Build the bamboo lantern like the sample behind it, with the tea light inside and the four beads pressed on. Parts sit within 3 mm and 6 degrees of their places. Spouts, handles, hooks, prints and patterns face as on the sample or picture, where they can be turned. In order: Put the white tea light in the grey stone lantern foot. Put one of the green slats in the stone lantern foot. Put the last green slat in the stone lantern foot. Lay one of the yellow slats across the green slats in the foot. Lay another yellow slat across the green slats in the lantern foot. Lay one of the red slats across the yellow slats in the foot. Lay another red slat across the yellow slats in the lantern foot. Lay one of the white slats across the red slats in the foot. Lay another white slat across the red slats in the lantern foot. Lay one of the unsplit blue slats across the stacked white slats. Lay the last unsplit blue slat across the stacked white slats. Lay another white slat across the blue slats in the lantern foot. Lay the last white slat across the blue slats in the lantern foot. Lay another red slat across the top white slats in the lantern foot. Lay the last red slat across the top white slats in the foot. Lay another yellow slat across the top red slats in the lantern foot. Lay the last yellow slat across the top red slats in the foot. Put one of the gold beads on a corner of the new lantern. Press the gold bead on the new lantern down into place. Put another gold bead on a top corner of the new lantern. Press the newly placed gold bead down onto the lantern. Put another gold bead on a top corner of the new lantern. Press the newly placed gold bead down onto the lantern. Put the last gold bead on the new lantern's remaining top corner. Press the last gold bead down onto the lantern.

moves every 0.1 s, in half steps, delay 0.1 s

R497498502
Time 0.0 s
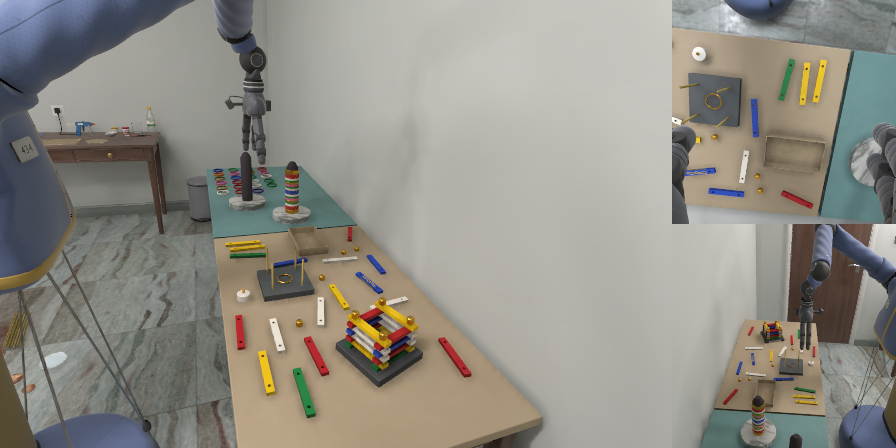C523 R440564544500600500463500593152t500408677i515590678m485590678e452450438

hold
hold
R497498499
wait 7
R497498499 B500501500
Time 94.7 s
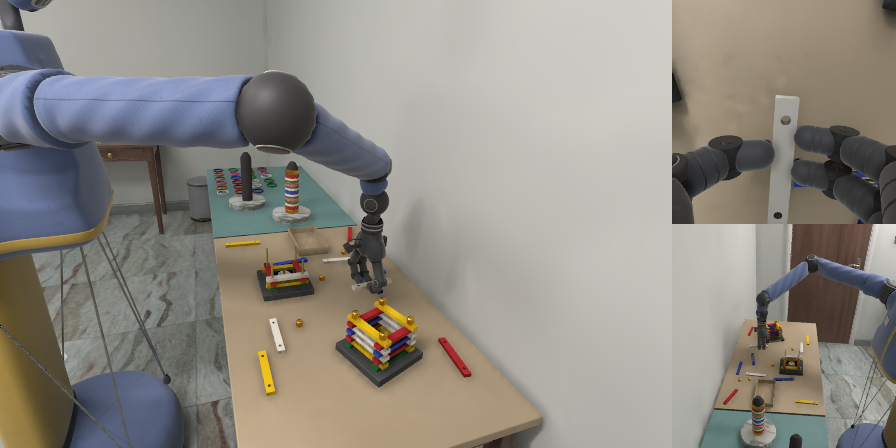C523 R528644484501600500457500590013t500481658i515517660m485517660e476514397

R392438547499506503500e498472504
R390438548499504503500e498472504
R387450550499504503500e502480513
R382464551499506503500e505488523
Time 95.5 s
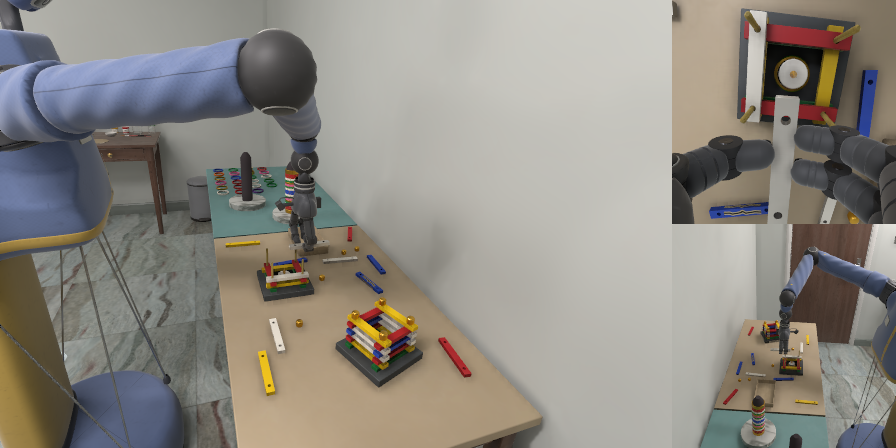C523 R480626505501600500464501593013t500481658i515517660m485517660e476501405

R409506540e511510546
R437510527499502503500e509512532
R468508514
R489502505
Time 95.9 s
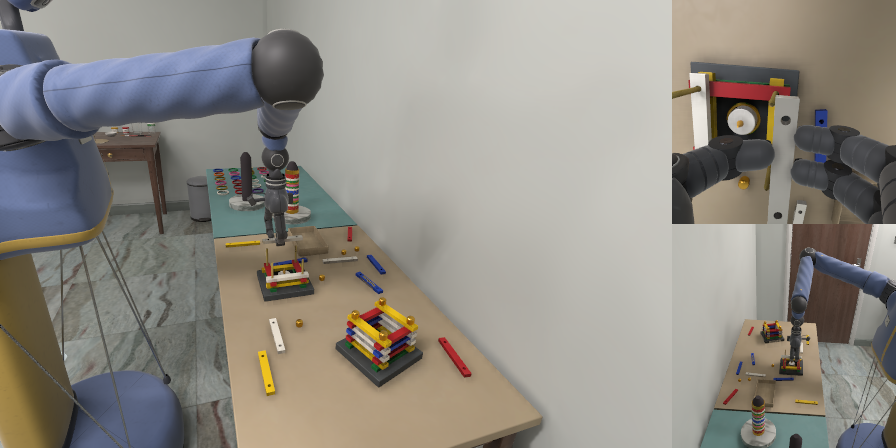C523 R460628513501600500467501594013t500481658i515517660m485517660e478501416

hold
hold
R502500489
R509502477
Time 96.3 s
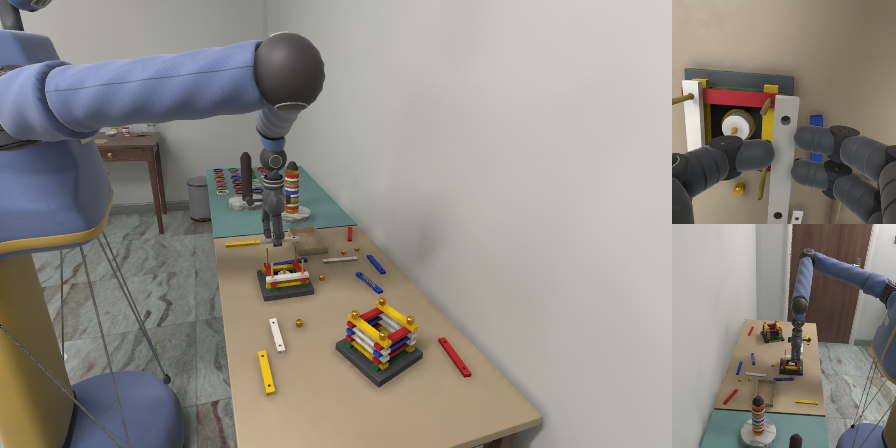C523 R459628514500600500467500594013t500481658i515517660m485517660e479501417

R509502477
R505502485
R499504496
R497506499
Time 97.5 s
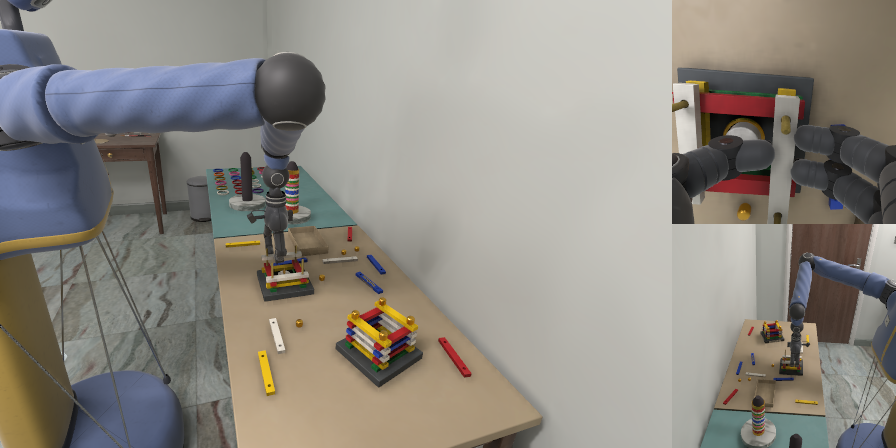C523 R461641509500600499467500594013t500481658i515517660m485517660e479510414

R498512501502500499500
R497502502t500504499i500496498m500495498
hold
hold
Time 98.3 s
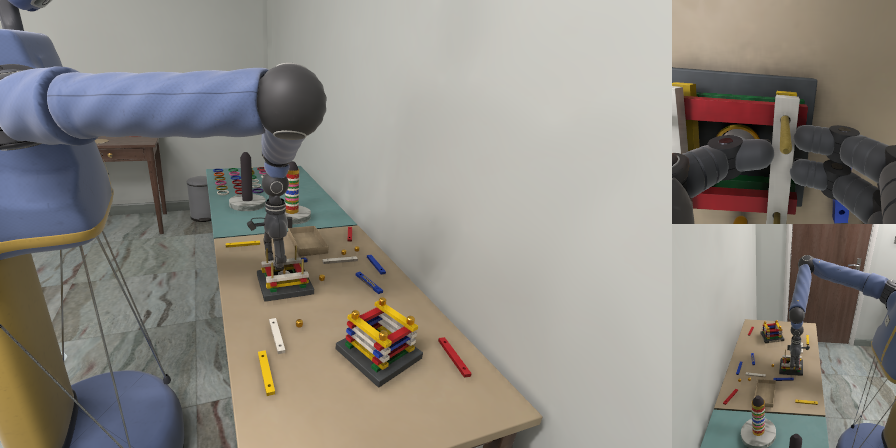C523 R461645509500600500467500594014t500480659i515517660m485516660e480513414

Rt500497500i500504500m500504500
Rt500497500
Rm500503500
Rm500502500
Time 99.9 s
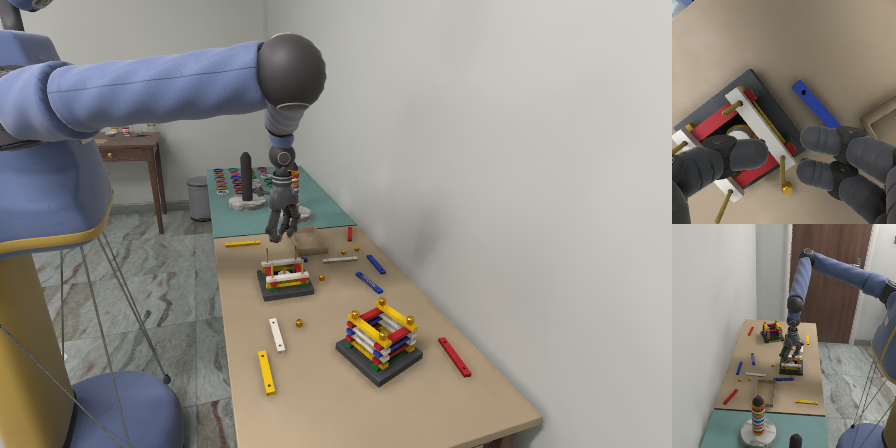C523 R465626518500600500542500591023t500476659i515522660m485522660e479501418

R508524531500572500500e508528526
R508552526500564500500e510550527
R508568523502554499500
R505562518502542499500
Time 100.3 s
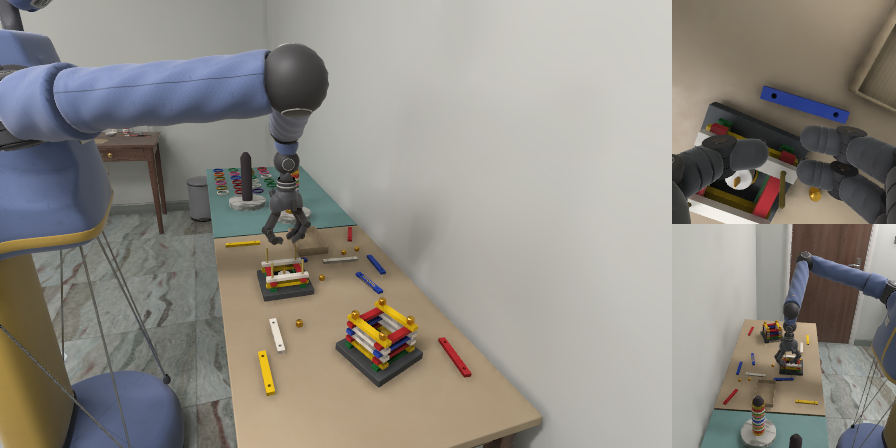C523 R467635524499600500581501559023t500476659i515522660m485522660e480505426

R502544513501528497500
R497520507499514498500
R497504502
R498496501502500499500
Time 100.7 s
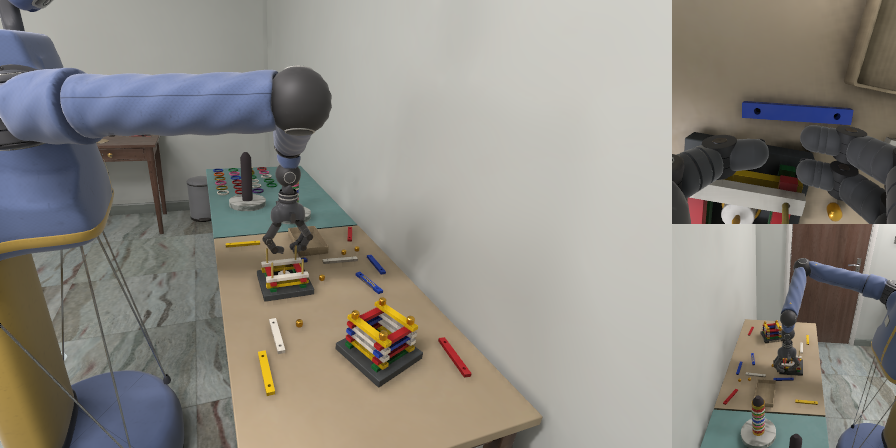C523 R468643527500600499590501543023t500476659i515522660m485522660e482514430

hold
R497500502501500502500
R493518507495498508500
R490536514493498514500e503526534
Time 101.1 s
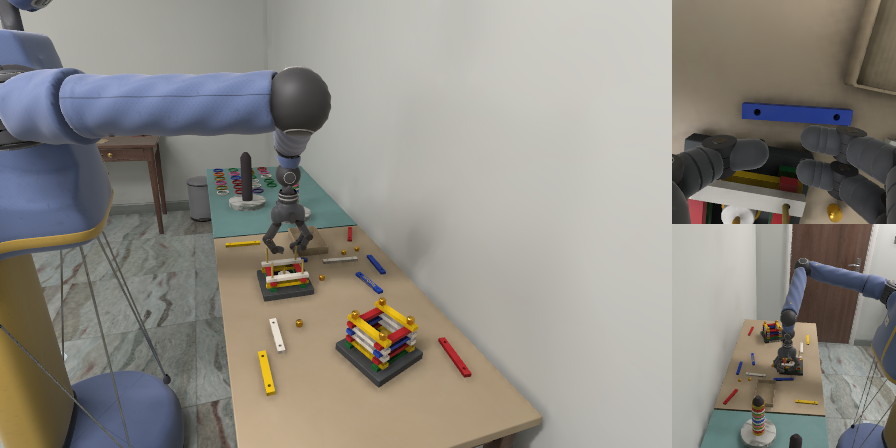C523 R468644527499600500590501544023t500476659i515522660m485522660e482514429

R489548517493500514500e504532538
R491550515495500510500
R493540507496500505500
R494526502
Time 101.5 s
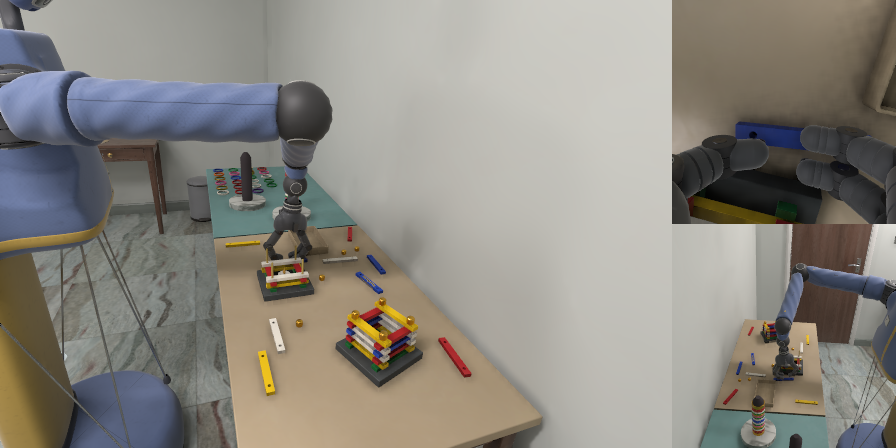C523 R466654530489599495589512544023t500476659i515522660m485522660e482520437

R491508504
R480506506
R473506513i500503504
R470504517m500501500
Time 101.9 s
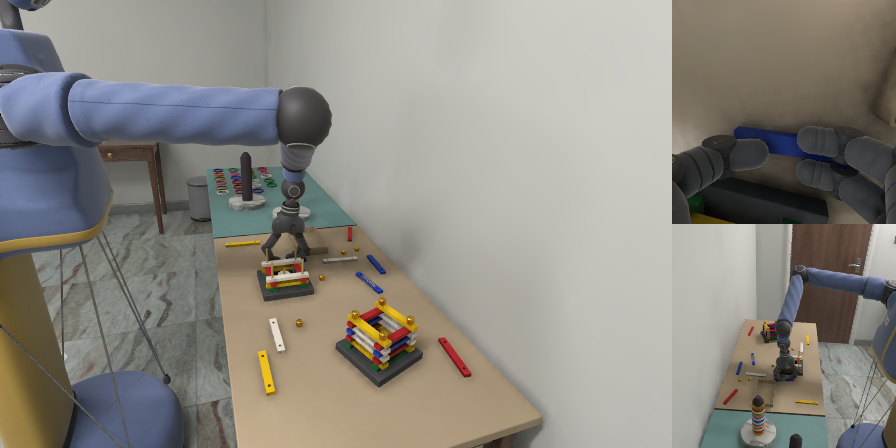C523 R464656531490599495589511544022t500476659i515519657m485521660e483523439

R468504516i500504505
R468506516i500505505
R471506514i500505505
R474506512i500506506e501508516
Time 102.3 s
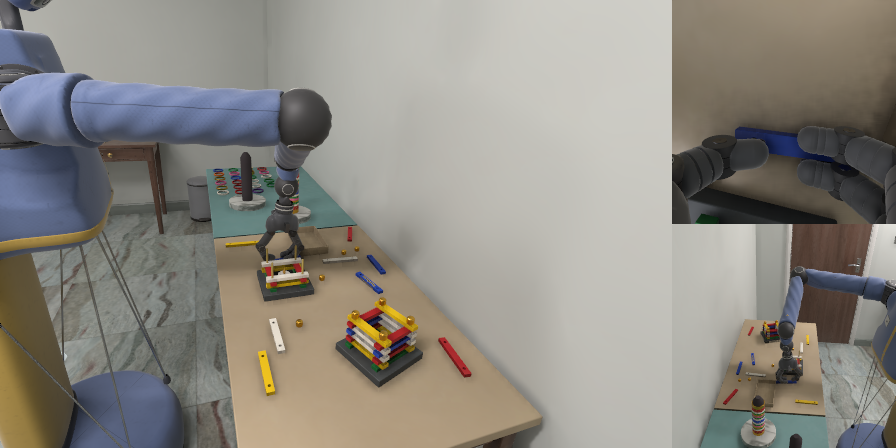C523 R458656534490599495589511544022t500476659i515520658m485522660e482524442

R483506506e500504512
R491502501499498503500i500507506e499502503
R494488502498490501500i500507506
R497474502499480498500i500507506
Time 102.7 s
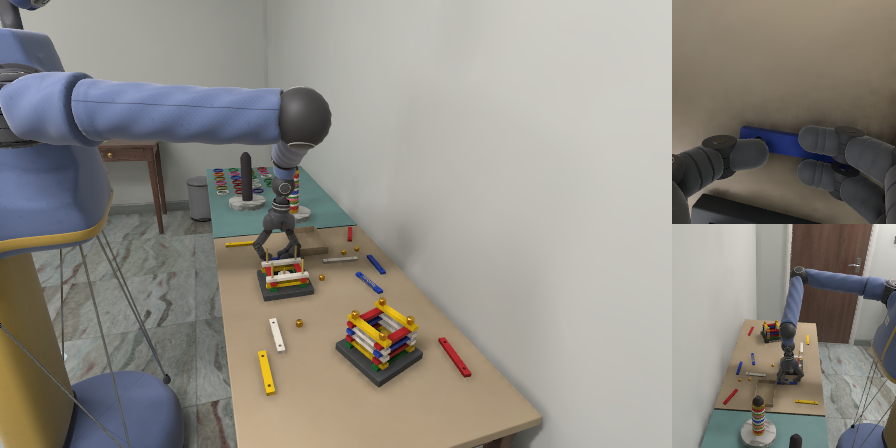C523 R456655535490599495589511545023t500476659i515521660m485522660e482523444

R499464503504460495500
R502462503507440493500i500499498e497456502
R504472502508430490500i500496496
R504484502509426492500i500496496
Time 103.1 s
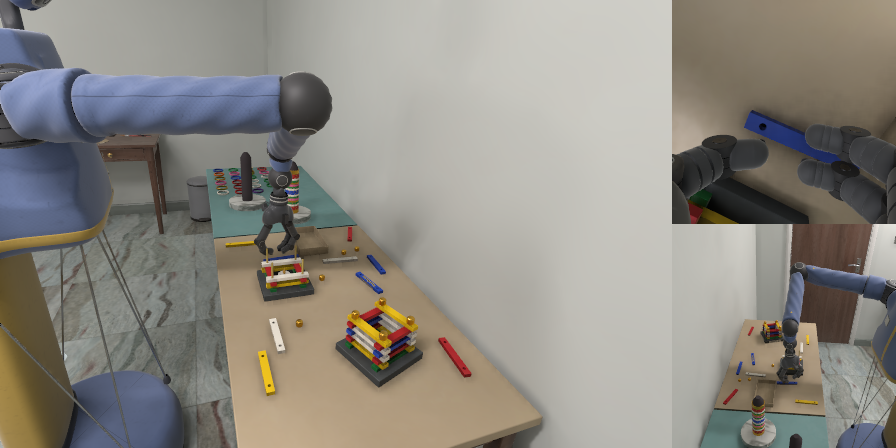C523 R457649536496600496569506573025t500476659i515526663m485522660e482516445

R505492504507426496500i500497498e498480494
R505496504503426498500e498478501
R506494506502426499500
R506494506502426499500e497482507
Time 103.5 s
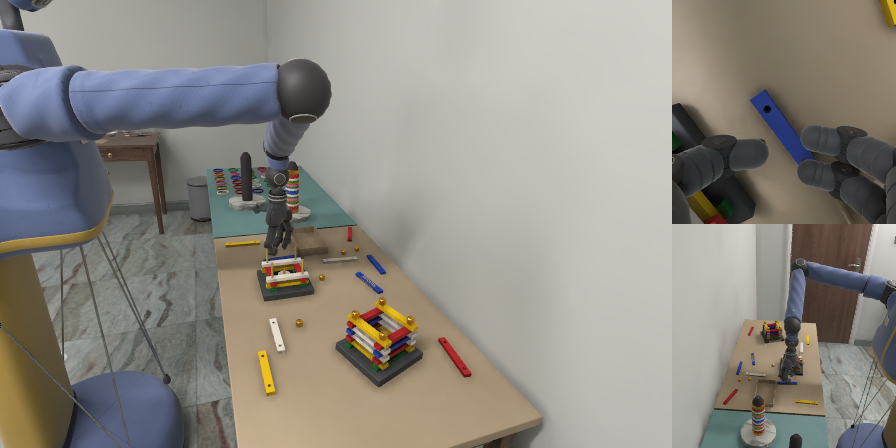C523 R459647537500600500520500598024t500476659i515522661m485522660e481510445

R505498504500426500500e497480509
R505496504500430500500
R504494502500444500500
R501496502500462500500
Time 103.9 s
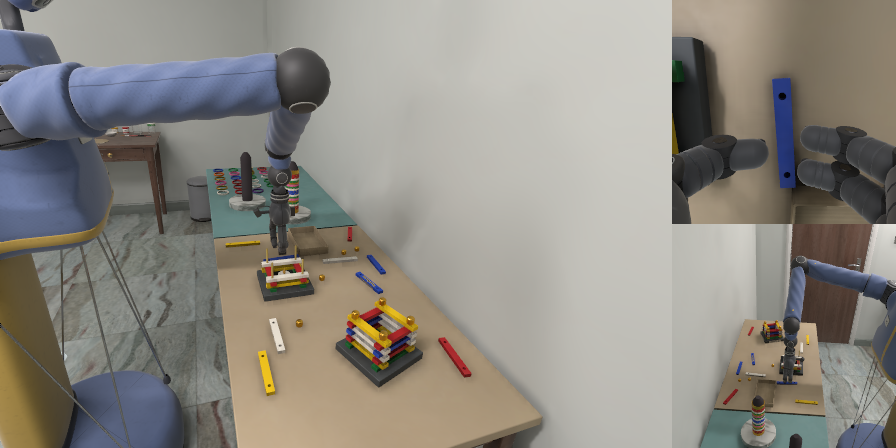C523 R460647537500600500467500595024t500476659i515522660m485522660e481506447

R499496503500480500500
hold
hold
hold
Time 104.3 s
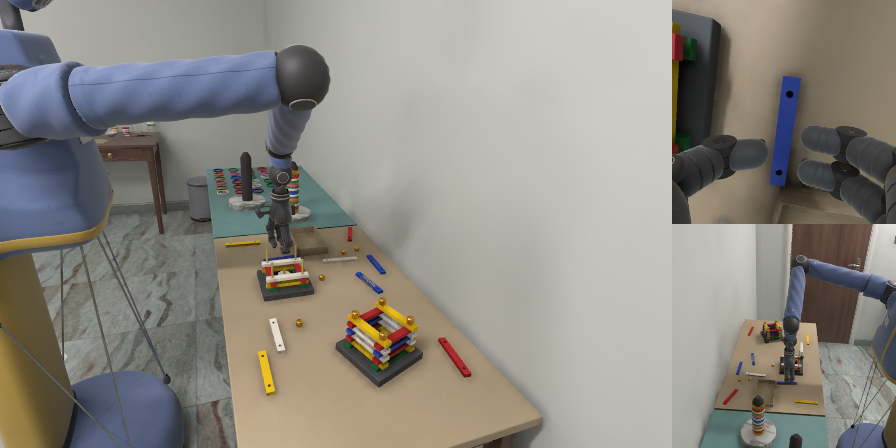C523 R461647538500600500455500589024t500476659i515522660m485522660e480505447

R501514504500506500500
R503530505500510500500e502522511
R502542503499508498500
R499544503
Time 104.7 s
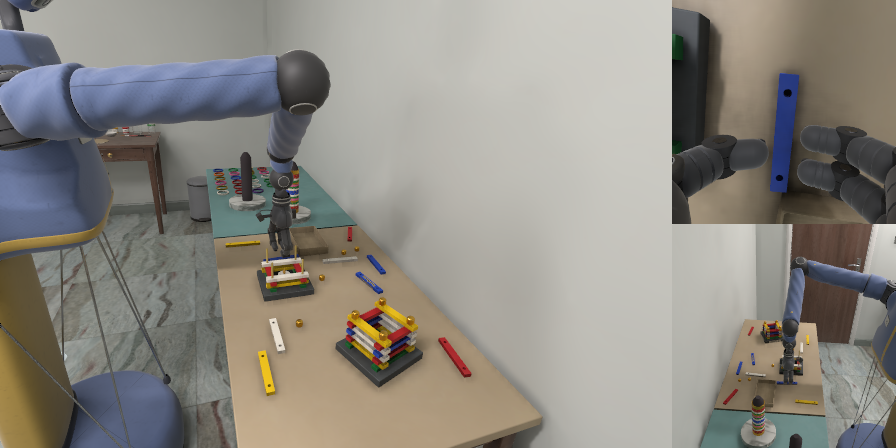C523 R461651538500600500459500591024t500476659i515522660m485522660e481507449

R497534502
R498520501502500499500
R498508501
hold
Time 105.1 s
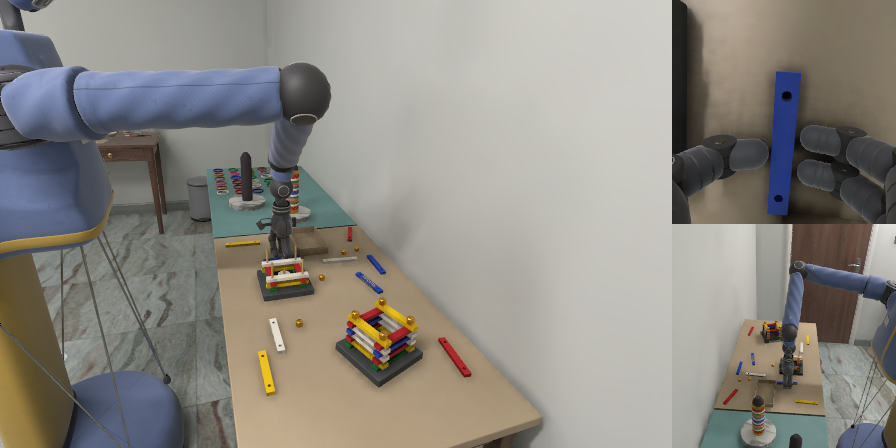C523 R461658539500600500460500592023t500476658i515522660m485522660e481512451

hold
Rt500504500i500495500m500495500
hold
Rt500504500i500495500m500495500
R497498499t500503500i500495500m500495500
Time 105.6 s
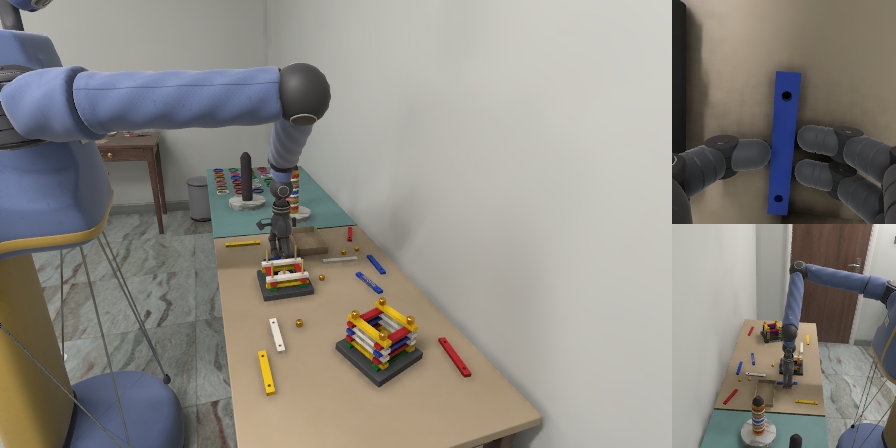C523 R461658539500600500460500592016t500479658i515518660m485518660e481512451

Rt500498500i500501500m500495500
Rt500500499i500499499m500499499
Rt500502498i500498498m500499498
Rt500505497i500496498m500499498
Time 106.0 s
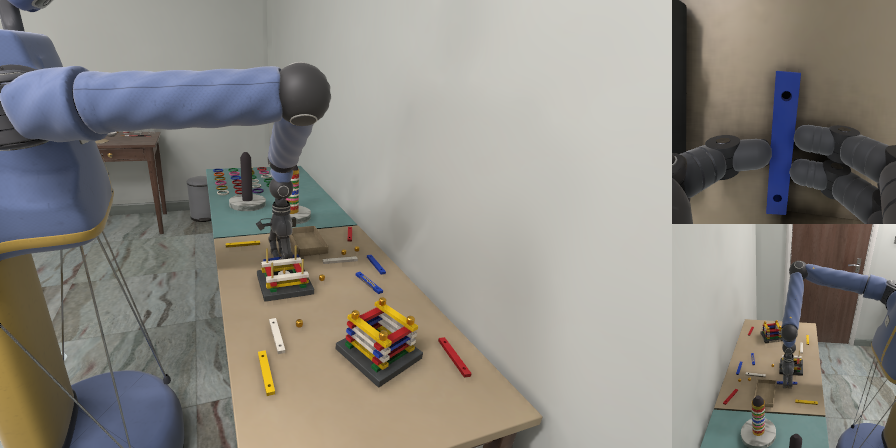C523 R461658539500600500460500592016t500478658i515517660m485516660e481512450

R498498501t500505498i500497499m500498499
Ri500496499m500497499
hold
Rt500504499m500496499
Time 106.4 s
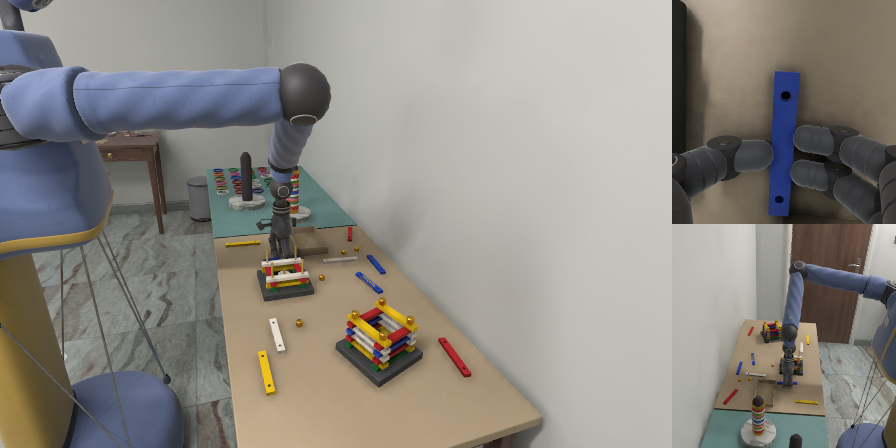C523 R461658539500600500460500592014t500480657i515516659m485516659e481512450

Rt500505499
hold
R498492501
R498482501
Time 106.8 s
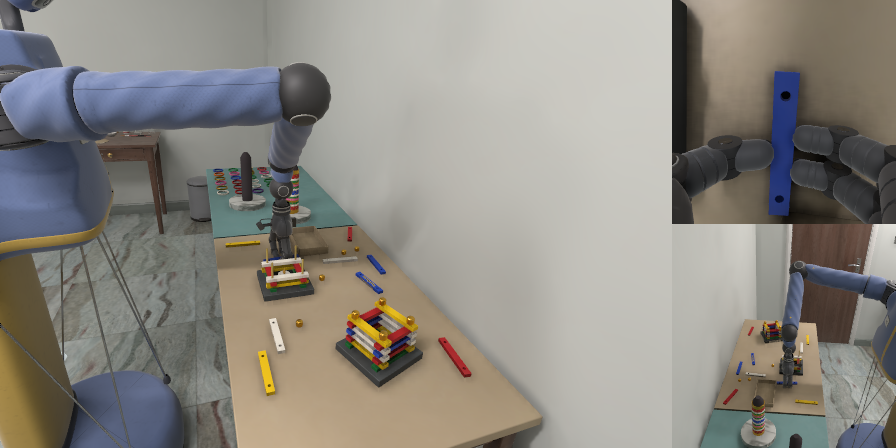C523 R461658539500600500460500592013t500480658i515516659m485516660e481512450

R499460498
R498434497500496500500e496456483
R501416487500484500500e492438474
R510412472500466500500e490432459
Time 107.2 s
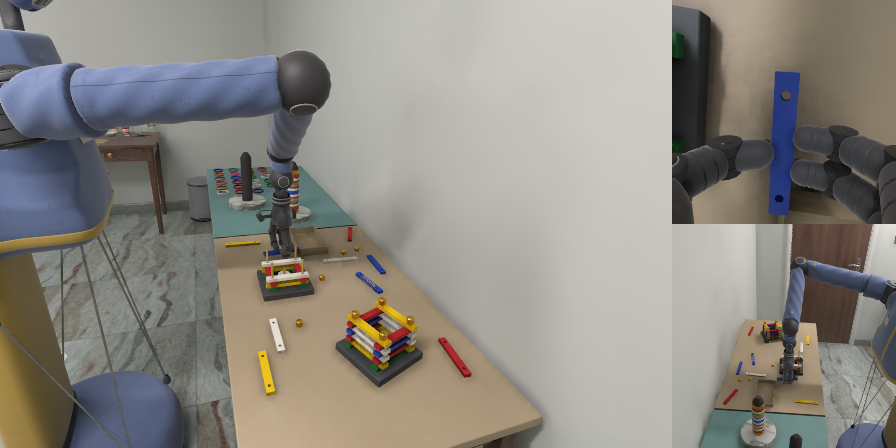C523 R462648538500600500457500590013t500480658i515516659m485516660e481507448

R513420458498452501500e489438447
R515424454498446501500e487438444
R516436451500444500500e484442443
R516452451500440500500
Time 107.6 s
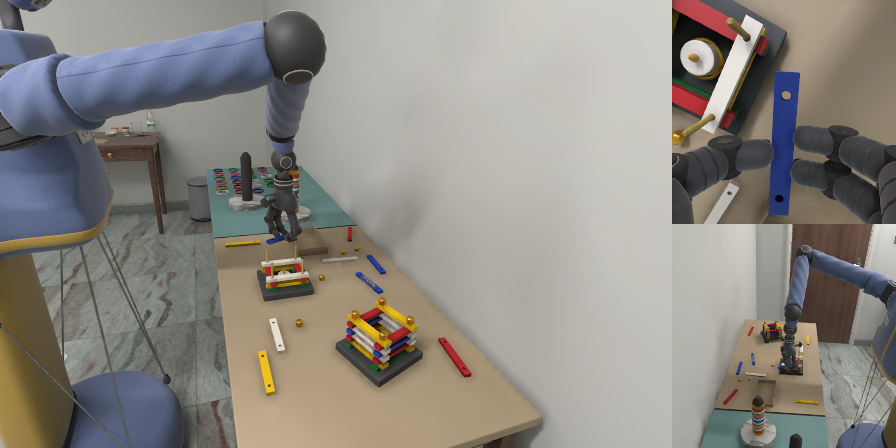C523 R465631529500600501428500570013t500480658i515516659m485516660e478492437

R518472450497438499500
R518488447497436499500
R517496446500434500500e496504438
R519498445500434500500e499522429
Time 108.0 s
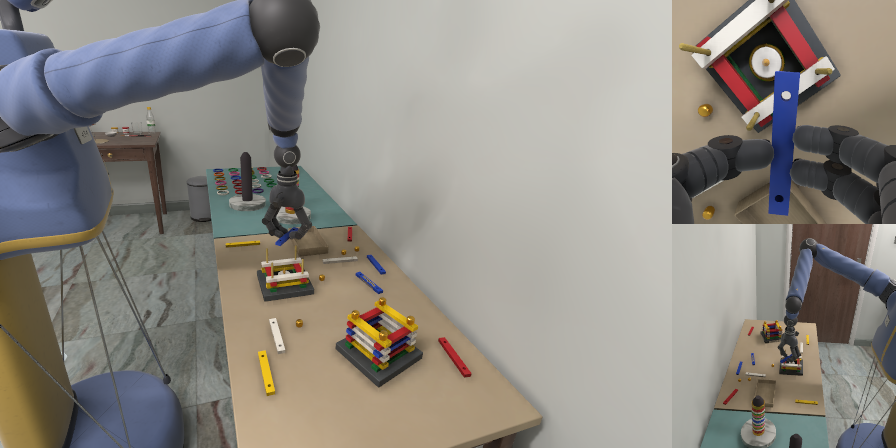C523 R469626517500600500405500530013t500480658i515516659m485516660e475484426

R519498445499436498500
R517500446497436499500e497522440
R514502455497444499500e499534441
R510508467500460500500
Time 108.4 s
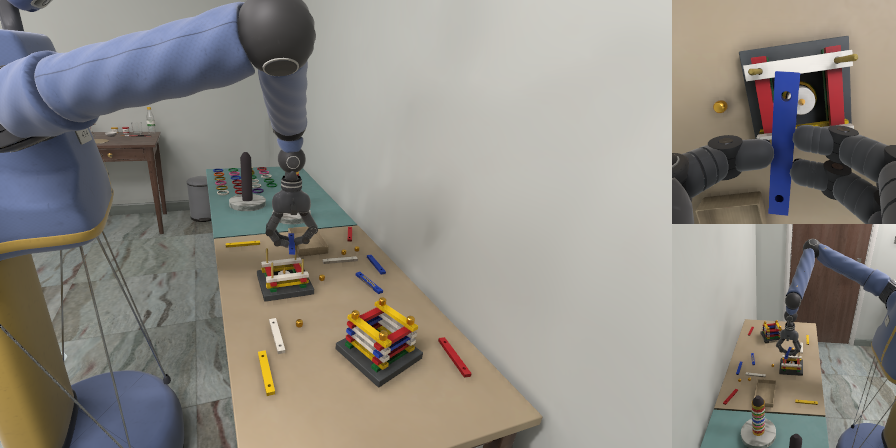C523 R473626505500600500402500482013t500480658i515516659m485516660e474487412

R505508482500476500500
R501504494499490498500
hold
hold
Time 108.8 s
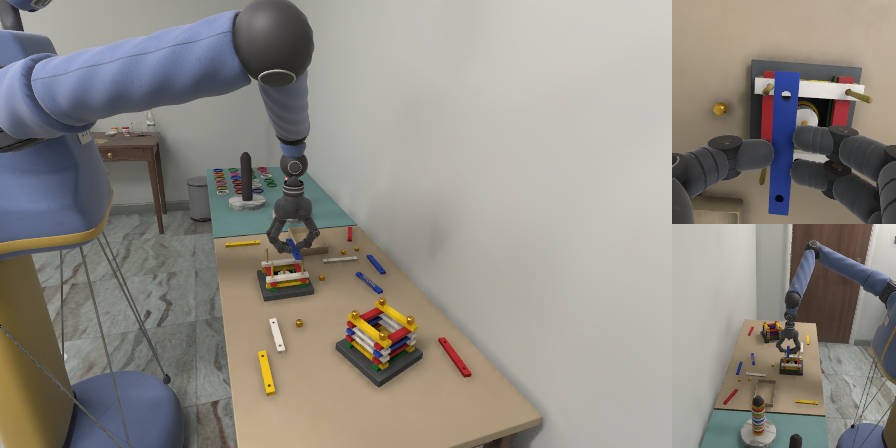C523 R475628502500600500406500467013t500480658i515516659m485516660e474491406

hold
R510500505
R521502510500502500500
R519502511
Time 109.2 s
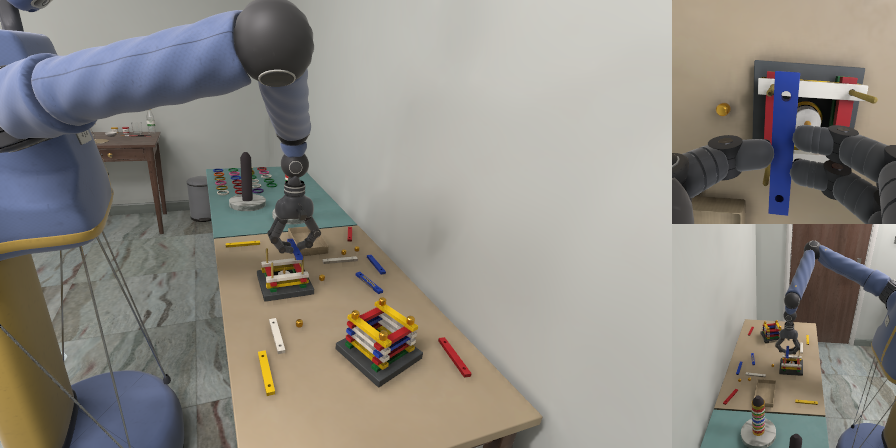C523 R476628502500600500405500468013t500480658i515516659m485516660e474491407

R510502508
R502504503
R498504501
R498506501
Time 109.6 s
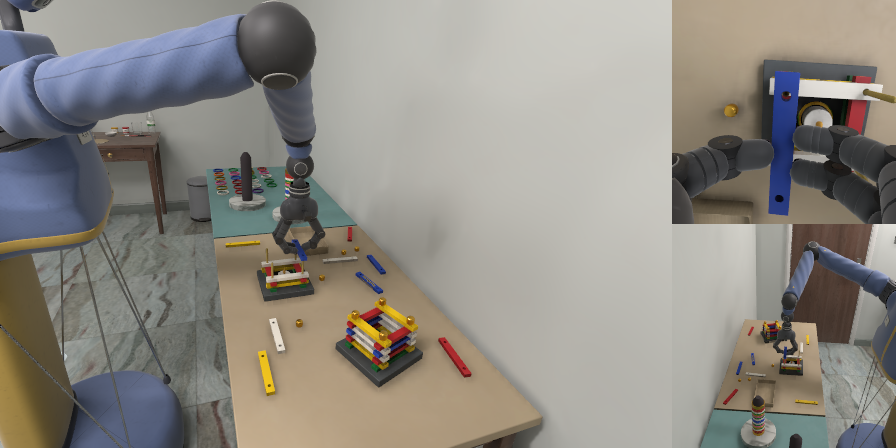C523 R479630503500600500405500468013t500480658i515516659m485516660e475492408

R498510501
R498518501
R497526502
R496538501e508524505
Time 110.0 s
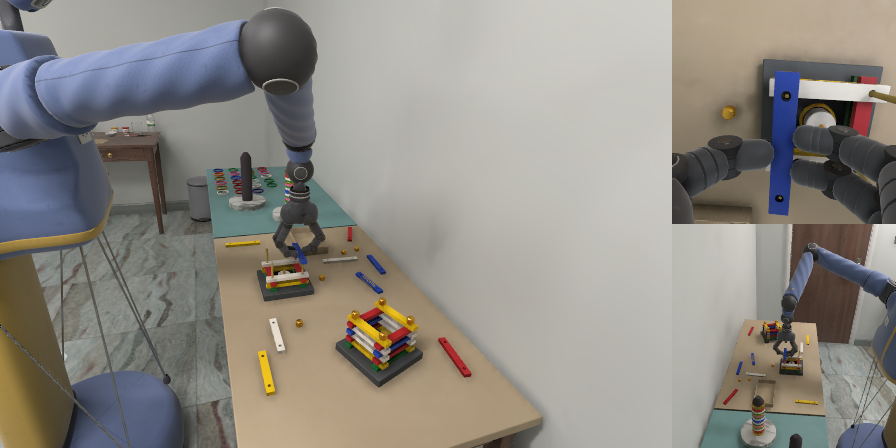C523 R479633504500600500405500468013t500480658i515516659m485516660e476494409

R497544499e508528509
R497536499e507528507
R498522501e504520499
R497508499e502510499
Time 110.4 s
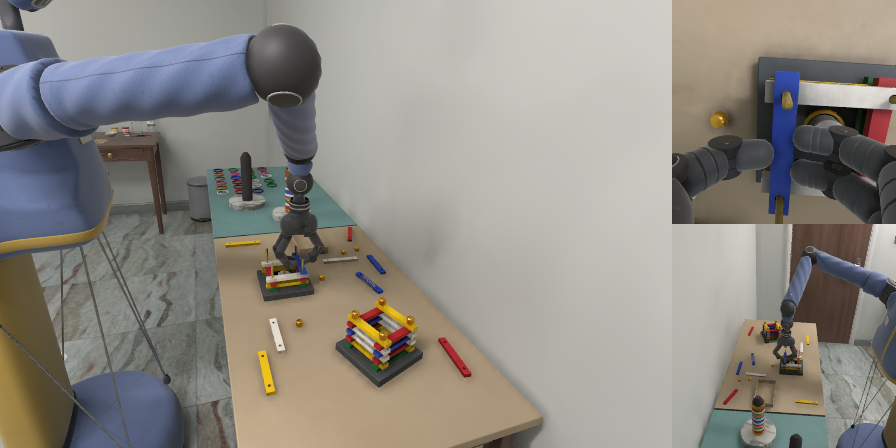C523 R479642504500600500405500468013t500480658i515516659m485516660e477499411

hold
hold
Rt500505497i500496499
R498498501t500504497i500497499m500497499
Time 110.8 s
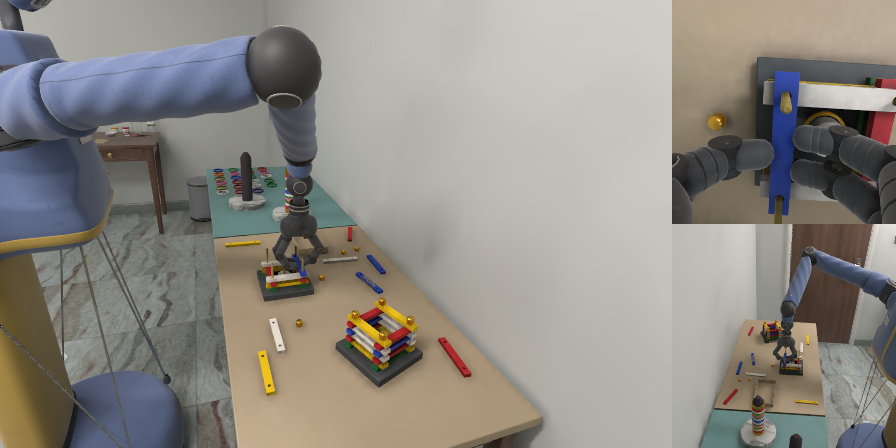C523 R479643503500600500405500468013t500480658i515516659m485516660e477500411

Rt500501499i500499500m500499500
Rt500499500i500501500m500501500
Rt500498501i500502500m500502500
Rt500497500i500503499m500503499
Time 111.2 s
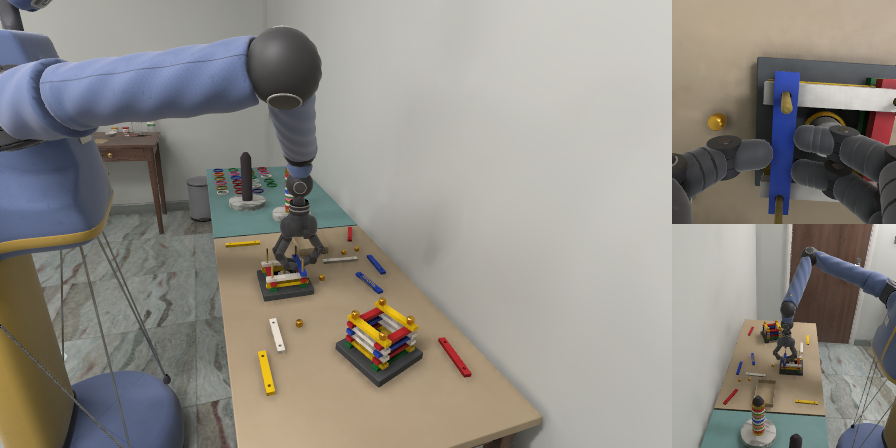C523 R479643503500600500405500468015t500479658i515517660m485517660e477500411

Rt500497500i500503499m500503499
Rt500497500
Rt500499500i500502501m500502501
R497494502i500502501m500502501
R497476502
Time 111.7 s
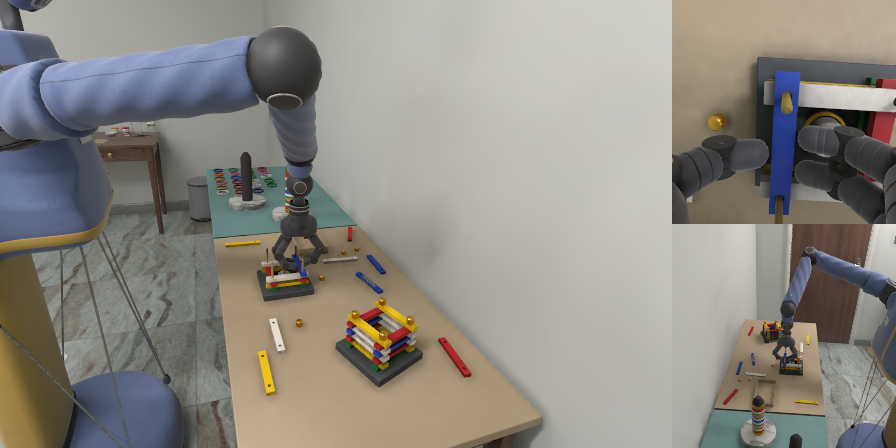C523 R479643503500600500405500468022t500476658i515520659m485520659e477500411

R499452503
R512426507
R528416517e489454498
R561448534e499472527
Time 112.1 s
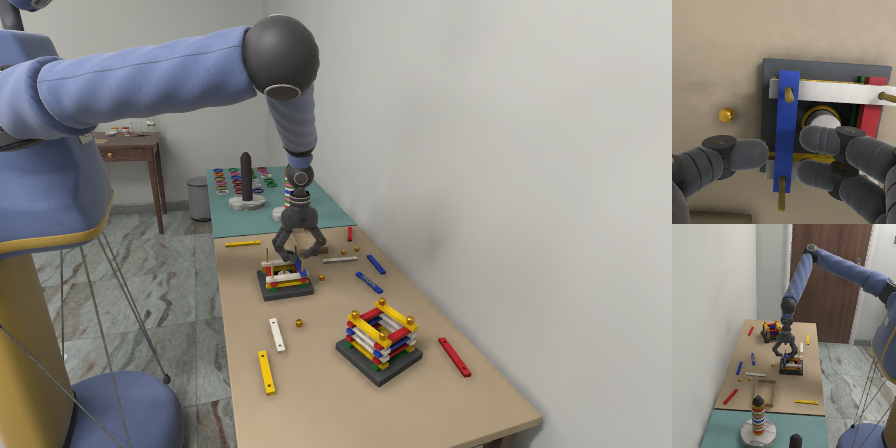C523 R480634504500600500405500468023t500476658i515522660m485522660e476495409

R593492551e510502556
R607524557e517526570
R607534557500502500500e518534574
R603536555e516536576
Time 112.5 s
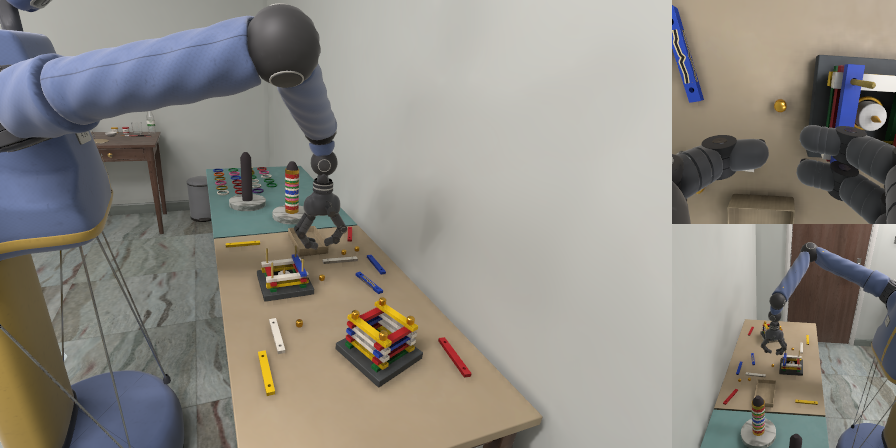C523 R501631515499600500405499468023t500476658i515522660m485522660e478494424

R600536554e515544581
R603536555e513550585
R604538556e512570581
R603538555e509576583
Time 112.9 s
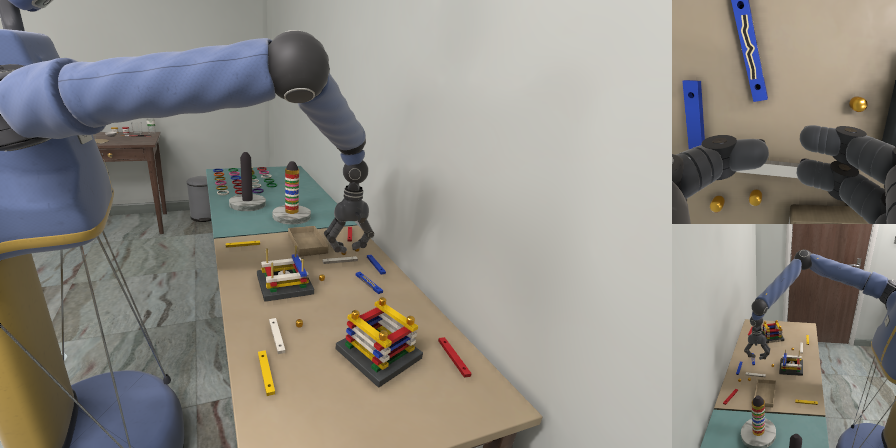C523 R524639526498600500405498469023t500476658i515522660m485522660e481504441

R595536550499502496500
R576528539
R550518529
R523506514
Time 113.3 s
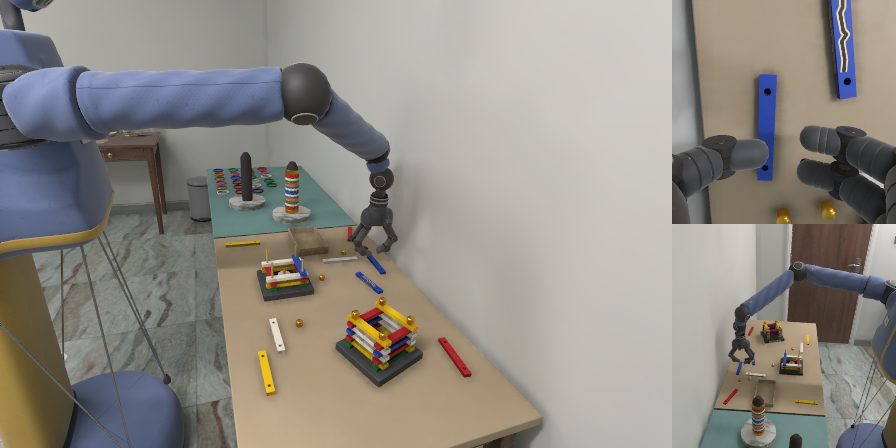C523 R541645535498600500405498470023t500476658i515522660m485522660e481513455

R505500504
hold
hold
hold
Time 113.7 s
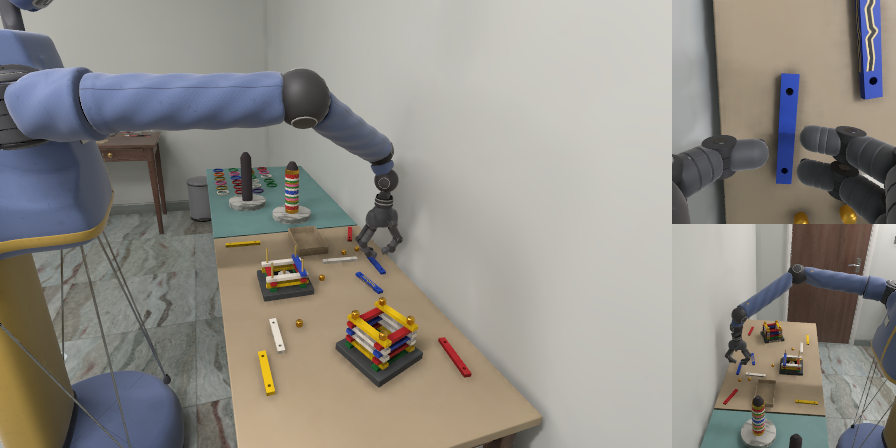C523 R544646537500600500405500470023t500476658i515522660m485522660e481515458

R494514502500498500500
R491530501500496500500
R491542501
R496540501
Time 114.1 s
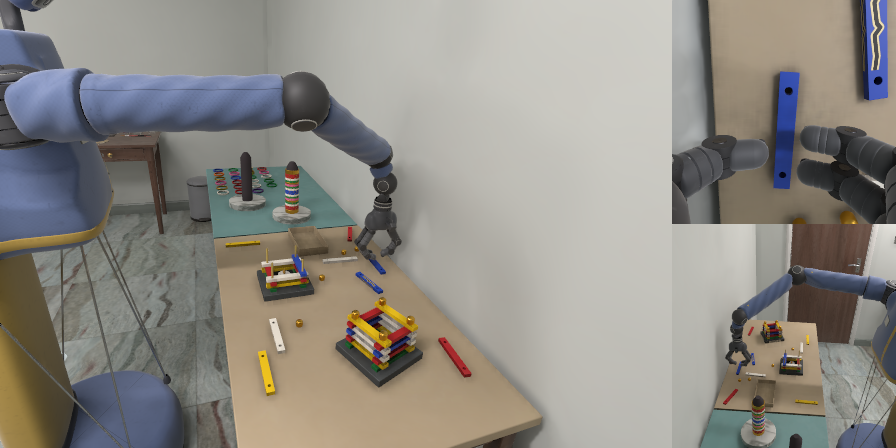C523 R544650537500600500405500468023t500476658i515522660m485522660e481517459

R496532501
R498518501
R498506501
hold
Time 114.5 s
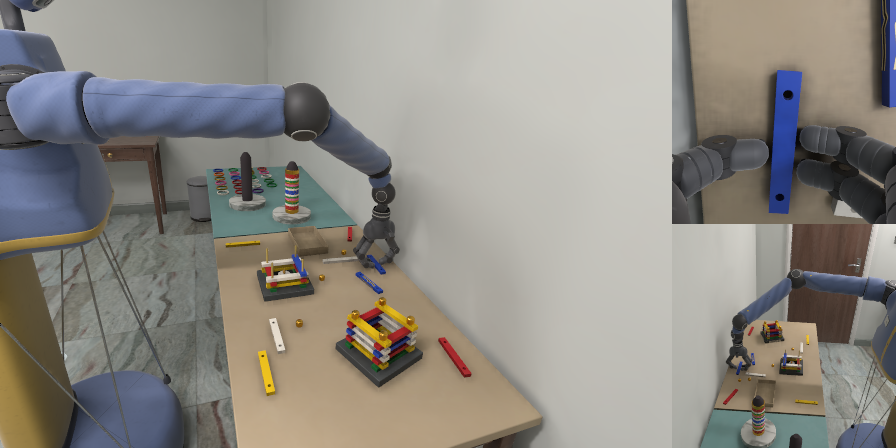C523 R543658537500600500405500468023t500476658i515522660m485522660e481522460

hold
Rt500506500i500496500m500495500
R497500499
Ri500496500
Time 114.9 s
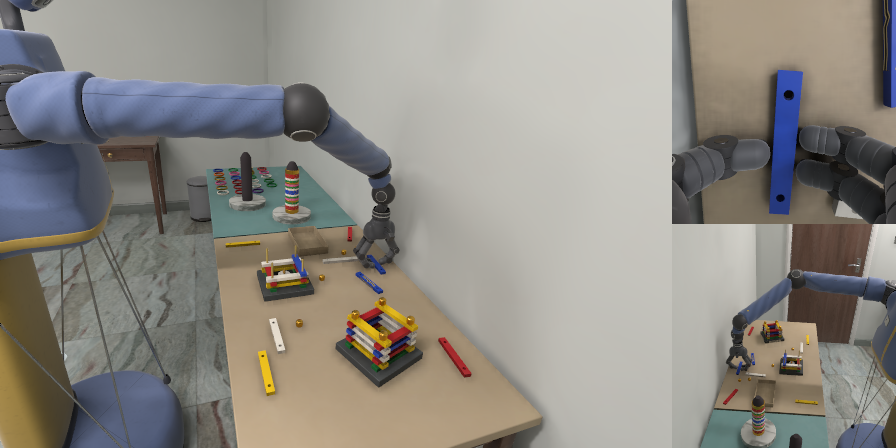C523 R543658537500600500405500468018t500479658i515520660m485520660e481522460

Rt500498501i500496501m500500501
Rt500499500i500499500m500499500
Rt500502499i500498499m500498499
Rt500505497i500498498m500496498
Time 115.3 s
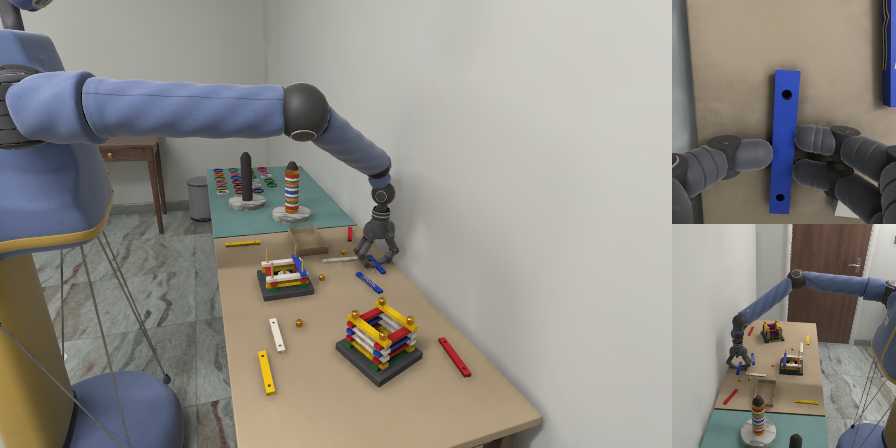C523 R543658537500600500405500468015t500480658i515518660m485518660e481522460

hold
Rt500505498i500497499m500496499
hold
hold
Ri500496499
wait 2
R497494499
R496484498
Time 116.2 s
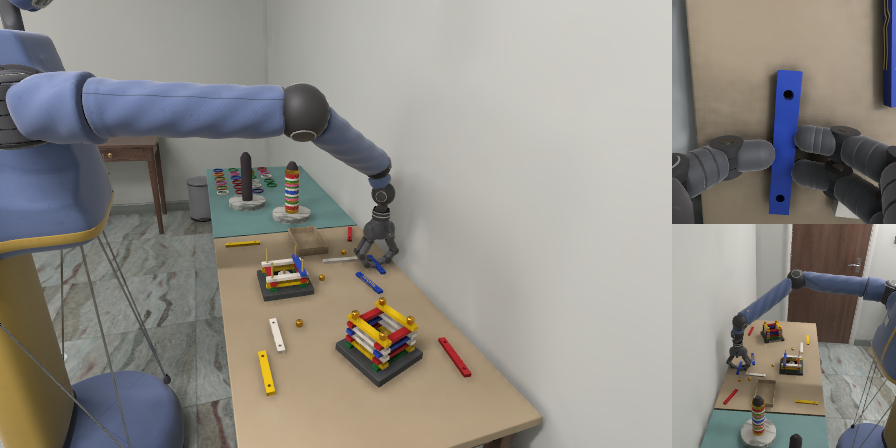C523 R543658537500600500405500468013t500481658i515517659m485517659e481522460

R486470493
R466454484
R439446473e504454440
R414446460e503452424
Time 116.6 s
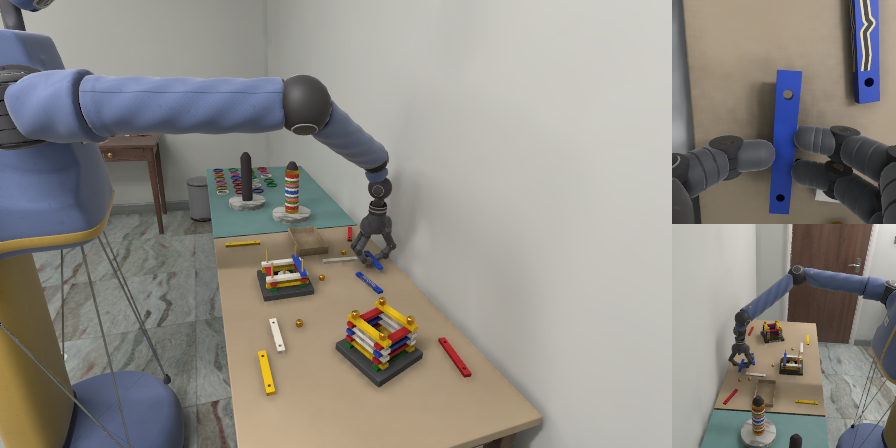C523 R539651535500600500405500468013t500481658i515517659m485517660e481518455

R398446454e500456416
R394448452e496458414
R394448452
R394448452499498503500
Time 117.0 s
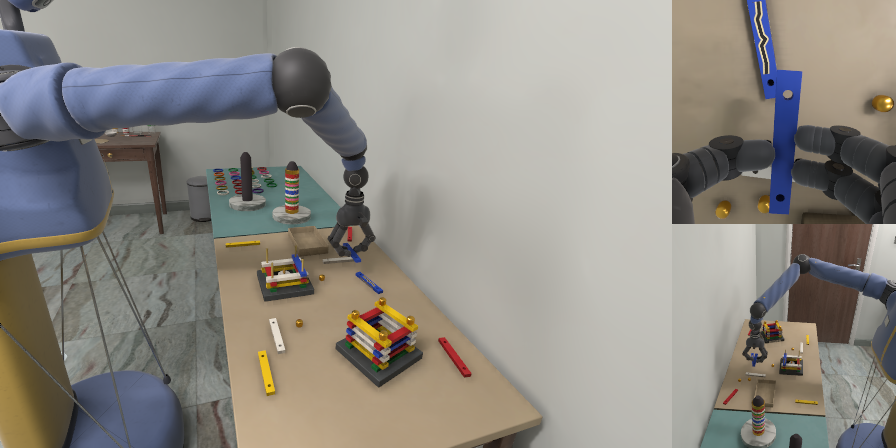C523 R518640525501600500405501468013t500481658i515517659m485517660e481506436

R394448452
R395448449e487470432
R393454450e486472438
R391464450e486480442
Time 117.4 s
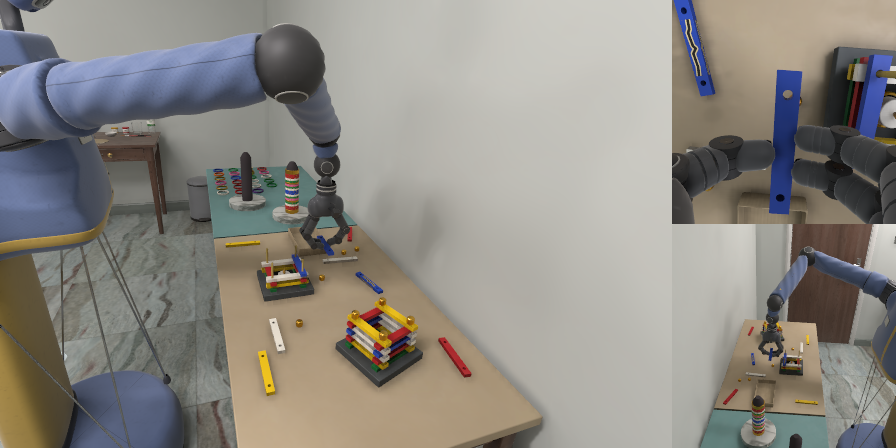C523 R496629514501600501405502467013t500481658i515517659m485517660e478498419

R388478449e487490444
R387490447e489498450
R387500447e491506453
R388500449e492506458
